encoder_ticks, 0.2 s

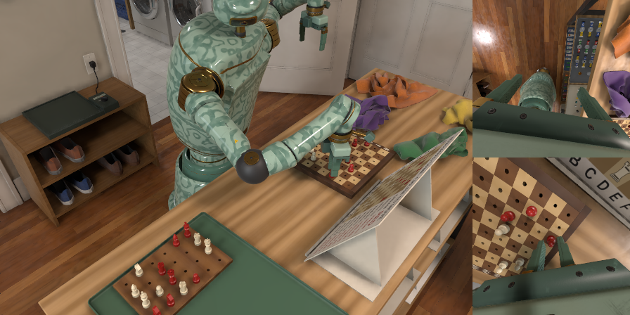R joints 91 34 -65 100 130 -137 83, 557 -163 829, 0 0 -100, 51 -86 0, 24. L joints 125 113 -69 140 -136 161 -157, 263 428 946, 1 0 -100, 89 -46 1, 110. Torso joints 152. Base. Camera 742 -1084 1630, -38 67 -64, 88 47 -3
3084,2430,1312,3186,3524,488,2990,24,3472,3335,1265,3643,498,3883,259,110,152,0,0,2048

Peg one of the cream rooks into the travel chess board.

3105,2450,1308,3201,3558,480,3001,24,3473,3335,1262,3644,498,3882,261,110,153,0,0,2048
